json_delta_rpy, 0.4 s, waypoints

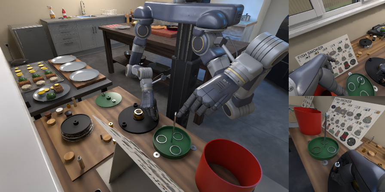R 289 122 45, -19 36 -92, 87 50 2, 11, tips 16 29 124, 15 66 125, 7 44 68, -10 41 60, -22 40 55. L 371 352 282, -5 -37 -93, -99 13 0, 72, tips 15 12 123, 15 -106 124, 6 -44 75, -10 -40 66, -21 -39 60. Base. Camera 741 526 582, -56 -61 -56, -74 67 0

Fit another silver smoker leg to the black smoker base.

{"right": {"position": {"x": 5.9, "y": -0.7, "z": 50.1}, "rotation": {"roll": 0.0, "pitch": 0.0, "yaw": -0.3}, "grip": 0.17, "thumb": {"thumb_x": -0.8, "thumb_y": -3.1, "thumb_z": 0.0}, "index": {"index_x": 0.2, "index_y": 2.4, "index_z": 0.0}, "middle": {"middle_x": 0.0, "middle_y": 0.0, "middle_z": 3.0}, "ring": {"ring_x": 0.0, "ring_y": -1.8, "ring_z": 4.1}, "little": {"little_x": 1.2, "little_y": -1.3, "little_z": 4.9}}, "left": {"thumb": {"thumb_x": -0.1, "thumb_y": -0.3, "thumb_z": 0.1}, "index": {"index_x": 0.1, "index_y": -0.1, "index_z": 0.3}, "middle": {"middle_x": -0.2, "middle_y": 0.3, "middle_z": 0.2}, "ring": {"ring_x": -0.1, "ring_y": -0.2, "ring_z": -0.1}, "little": {"little_x": -0.5, "little_y": -0.7, "little_z": 0.5}}, "base": {"forward": -0.2, "left": 0.0, "turn_left": 0.0}}
